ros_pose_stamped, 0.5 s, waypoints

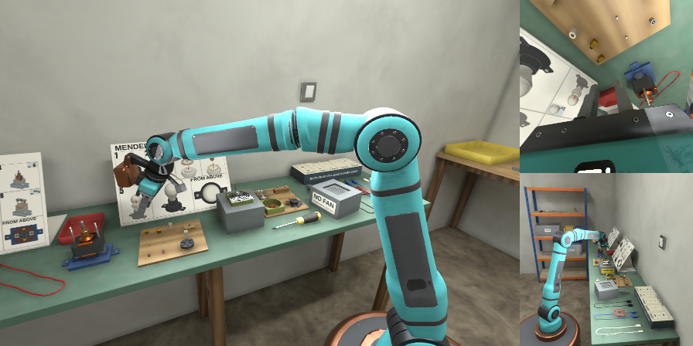R 787 443 120, 35 28 -89, -72 70 -6, 28. Camera 63 644 521, 66 -65 -39, -69 -72 2
pose: {position: {x: 0.7872, y: 0.4429, z: 0.1201}, orientation: {x: -0.385, y: 0.893, z: 0.063, w: 0.224}}
gripper: {position: 0.0283}

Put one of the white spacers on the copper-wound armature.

pose: {position: {x: 0.7750, y: 0.3622, z: 0.0516}, orientation: {x: -0.349, y: 0.908, z: 0.083, w: 0.215}}
